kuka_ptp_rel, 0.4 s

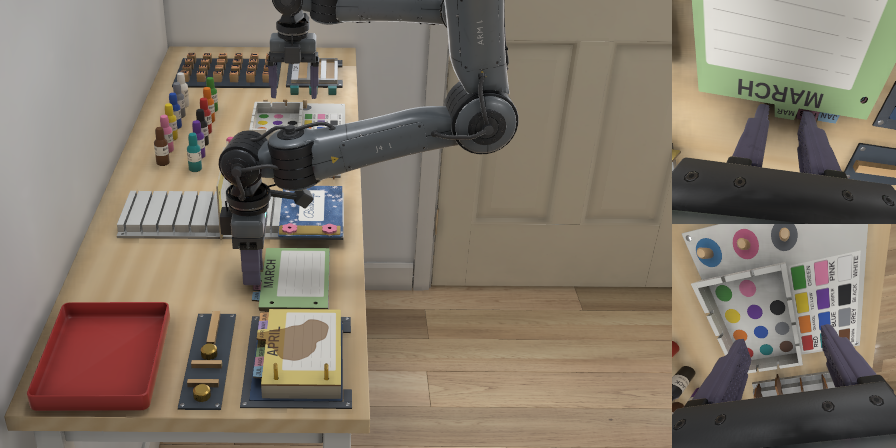R joints -22 -9 16 115 0 -93 -108, 289 -306 91, 0 4 -100, -100 0 0, 75. L joints -16 1 4 98 -17 -83 13, 330 261 21, -1 0 -100, -1 100 0, 33. Torso joints 678. Base. Camera 184 1458 872, 1 -84 -54, -100 -1 1

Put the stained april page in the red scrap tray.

L: PTP_REL {A1 -0.42, A2 -4.17, A3 8.11, A4 6.56, A5 -3.16, A6 -5.92, A7 -5.65}
